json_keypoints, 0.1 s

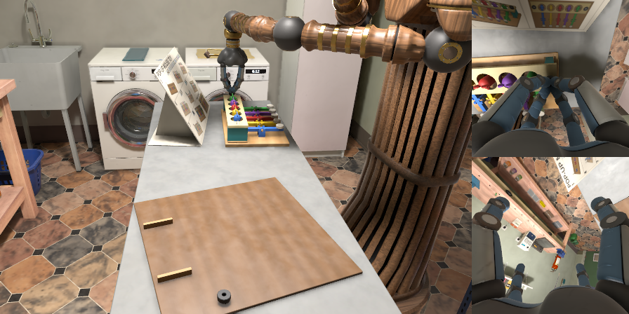R 774 -207 614, 57 3 -82, -1 100 3, 195, tips 0 -110 179, 109 0 179, 0 109 179, -109 0 179. L 505 -464 125, 0 0 -100, 52 -85 0, 5, tips 0 13 179, 12 0 179, 0 -11 179, -12 1 179. Base. Camera 897 1077 611, -23 -85 -46, -97 25 3
{"right": {"points": [705.0, -210.6, 712.2, 774.4, -314.6, 610.3, 772.8, -99.3, 617.3], "thumb": [0.0, -109.6, 178.9], "index": [109.4, 0.0, 179.0], "middle": [0.0, 109.4, 179.0], "ring": [-109.5, 0.0, 179.0]}, "left": {"points": [504.7, -464.6, 245.4, 511.2, -474.8, 125.4, 498.1, -453.3, 125.5], "thumb": [0.0, 13.4, 179.3], "index": [12.1, 0.1, 178.9], "middle": [-0.3, -11.4, 179.0], "ring": [-12.0, 0.8, 178.8]}, "base": [0.0, 0.0, 0.000]}

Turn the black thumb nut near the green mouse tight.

{"right": {"points": [705.0, -210.7, 712.3, 774.5, -314.7, 610.5, 772.8, -99.4, 617.3], "ring": [-109.4, 0.0, 179.0]}, "left": {"points": [504.5, -464.5, 240.3, 510.4, -474.2, 120.2, 498.1, -453.8, 120.3], "thumb": [0.0, 11.7, 178.5], "index": [11.9, 0.1, 179.4], "middle": [0.1, -11.9, 179.5], "ring": [-12.0, -0.7, 178.9]}, "base": [0.0, -0.1, 0.000]}
